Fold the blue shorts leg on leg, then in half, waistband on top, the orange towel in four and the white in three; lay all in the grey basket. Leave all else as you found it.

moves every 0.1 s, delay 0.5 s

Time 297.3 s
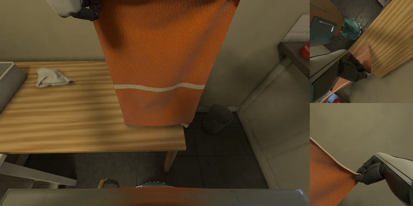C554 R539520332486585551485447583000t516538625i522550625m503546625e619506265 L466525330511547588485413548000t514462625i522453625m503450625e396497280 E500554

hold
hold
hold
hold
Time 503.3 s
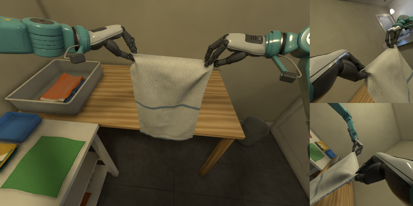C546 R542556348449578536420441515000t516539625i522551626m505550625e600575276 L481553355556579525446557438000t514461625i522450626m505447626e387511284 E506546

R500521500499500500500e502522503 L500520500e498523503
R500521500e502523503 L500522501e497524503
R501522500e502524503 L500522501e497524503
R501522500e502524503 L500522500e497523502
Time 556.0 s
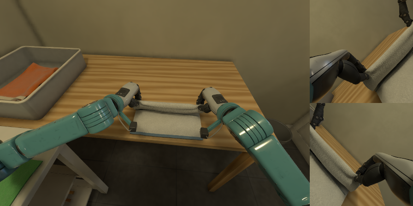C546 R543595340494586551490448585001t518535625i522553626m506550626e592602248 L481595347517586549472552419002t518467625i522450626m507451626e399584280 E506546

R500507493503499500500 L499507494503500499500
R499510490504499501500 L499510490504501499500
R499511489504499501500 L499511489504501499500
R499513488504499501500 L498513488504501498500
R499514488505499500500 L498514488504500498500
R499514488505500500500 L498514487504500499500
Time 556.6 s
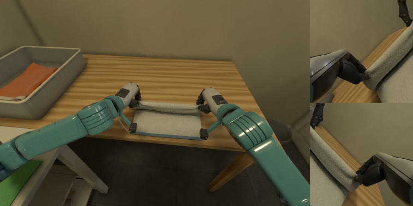C546 R543596340494585553490447584001t518535625i522553626m506550626e592602247 L481596346517585550472553420002t518467625i522450626m507451626e398585279 E506546

R499514488504500501500 L499514488504501499500e494505485
R499514488504499501500 L499514489504501498500e494504485
R500515489504499500500m499489494 L498514489504501498500e495506485
R500515489504499500500 L498515488504501499500e496508484
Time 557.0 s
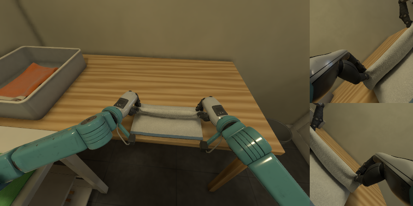C546 R542601335492582557489442581001t519536625i522553626m506550626e593604238 L481601342520582554472558423002t518467625i522450626m507451626e396588273 E506546

R499514489504499501500 L499515489504501499500e497507484
R499513490504500501500i497477489 L499513490504501499500
R500512491504500501500 L498512491504500499500
R500511493503499500500 L498511493503500499500
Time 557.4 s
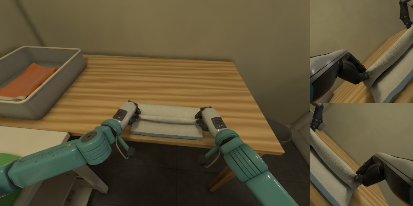C546 R542607330491578562489437577001t519536625i522553626m505550626e592607228 L480607337522578559473563427002t518467625i522450626m507451626e394591267 E506546

R500510493502499500500 L499509494502501499500
R500508495502499500500 L499507495502502499500
R499506496502499500500 L499507496502502499500
R500503498502499500500
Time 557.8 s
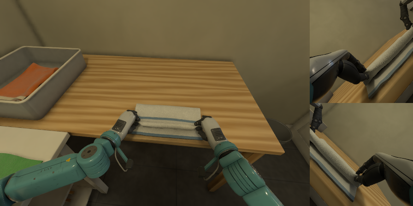C546 R541612326490574567489433573001t518536625i522553626m501550626e590608219 L480612333524574563473567431002t518467625i522450626m507451626e393594261 E506546

R500502499
hold
hold
R500500498e504498499 L500500497501500500500
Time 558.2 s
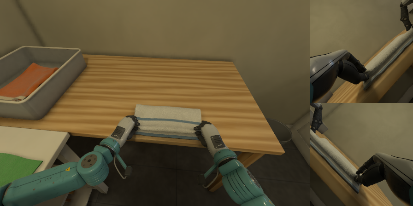C546 R541616324489571569488430570001t518536625i522553626m502550626e588609213 L480616330526571565473570434002t518467625i522450626m507451626e392595256 E506546

R500500495 L499500495
R500500493 L499501493
R499501492501499501500 L499501493
R499501492 L499501491501500499500
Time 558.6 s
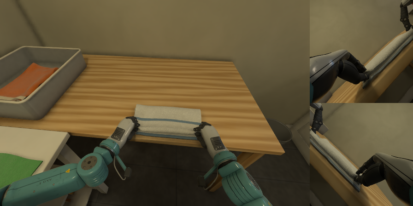C546 R541617323488571570488429569001t518536625i522553626m502550626e587609211 L480617330527571565473571434002t518467625i522450626m507451626e392596255 E506546

R500501491 L499501490
R500500490501500500500 L499501490
R499500489 L499500490500501500500
R499501489 L499500490501501500500
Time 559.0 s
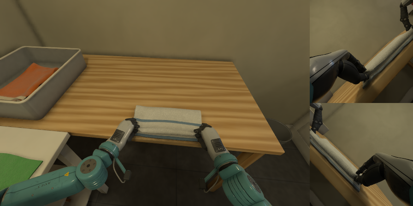C546 R541617321488570570488429569001t518536625i522553626m502550626e588609210 L479617328527570566473571435002t518467625i522450626m507451626e392596254 E506546

R499501490 L498501490
R499501492501499500500 L499501491
R500501493 L499501492
R500501494 L499501494501500499500
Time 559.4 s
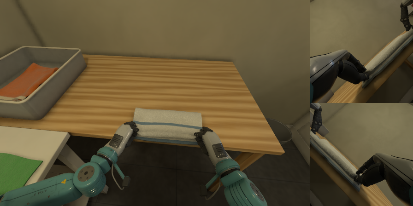C546 R541617317487569571488428568001t518536625i522553626m502550626e587608205 L479617324527569566474572436002t518467625i522450626m507451626e391596251 E506546

R499501495 L499501496
R500501497501500500500 L499501498
R500500499
hold
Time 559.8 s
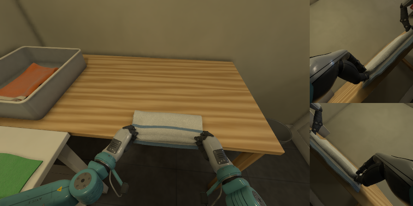C546 R540617313486569572487427567001t518536625i522553626m502550626e586607199 L479617320528569567473573437002t518467625i522450626m507450626e389596247 E506546

hold
hold
hold
hold
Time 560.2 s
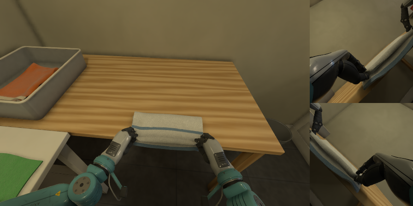C546 R540617312486568572487427567001t518536625i522553626m501550626e585607198 L478617319529568568474573437002t518467625i522450626m507450626e389596246 E506546

R499500499t501530487i497477490 L501500498t500470487e499499503
R498499499t499516494i499491496m502500498 L502500498t499483494i499507497m497500498
R498498499t497487501i500519502m501523502 L502499499500501500500t497511500i500477503m497477501
R498498500t497468500i500535501m501537501 L502497500t497530500i500464501m498464500
R499498499501500500500t497464499i499539499m501534500 L501496499501501500500t497536499i500463499m499460498
R499497497502499501500t499473498m502520498 L501496497502500499500t499527499i498478498m500475498
R499497493503499501500t500489499i500514497m502512498 L500497493503500499500t500511499i499487498
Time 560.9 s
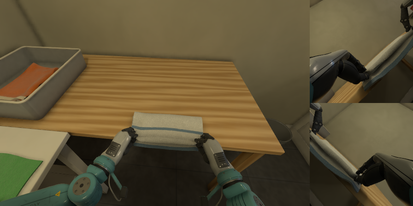C546 R540617312486568572487427567001t518535625i522552626m502550626e584607197 L478617318528568568474573437002t518467625i522450626m507450626e389596247 E506546

R499498490i500505499 L500498490503501498500t500502500i499495499
R499498489503500500500 L499498489503501499500i500497499
R498497489503500500500t500501500m500501500 L499497489503501499500
R498497491503499501500 L499498490502500499500
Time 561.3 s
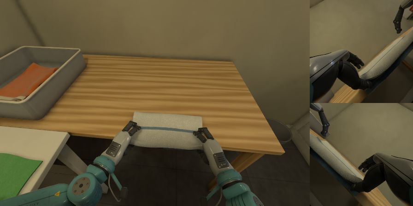C546 R539616311486567573487426566065t515505625i521585627m503585627e584607197 L479616318529567568473574438066t515495625i522415627m504413626e389595247 E506546

R499498493503499501500 L500498492502500499500
R499500495504499501500 L500499495503501498500
R499500497504500501500 L500501497504501498500
R499503498504500501500 L499504498504500498500
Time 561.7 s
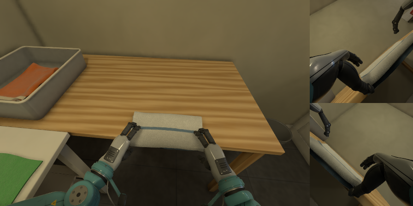C546 R538615307485564575487423563079t515500625i521593626m504593625e581606191 L479615314531564570474577442078t515500625i521407625m504407625e388595244 E506546

R500506498504499501500 L500506498504500498500
R500508498504499501500 L500507499504501499500
R500508499504500501500 L500508499504501499500
R500508500504500501500 L500508499503501498500
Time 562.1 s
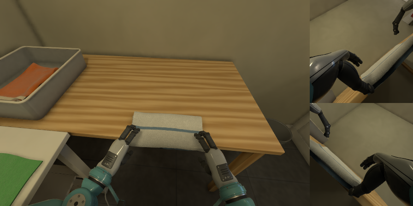C546 R538614304483560578487420559078t515501625i521593626m504593625e575605186 L479614311533560573475580445078t515500625i521407625m504407625e387595242 E506546

R500508500504499501500 L500508499503501498500
R500507500503499501500e481501501 L501508500503500498500
R500507501503500500500e483501502 L501507502503500499500
R500507503503500500500e487502505 L500507504503501499500
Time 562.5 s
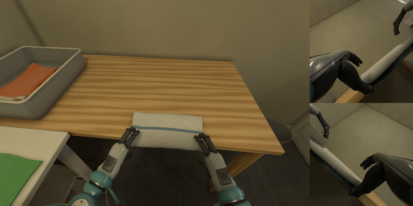C546 R538616304482555582488416554078t515501625i521593626m504593625e566605182 L479616310535555576477583450078t515500625i521407625m504407625e388596240 E506546

R500508505503499501500e490503507 L500507504503501499500
R500508505502499501500e493504508 L501507505503501499500
R500506505502500501500e497504507 L501507505502501499500
R501504505503500501500e499503507 L500505504502500499500
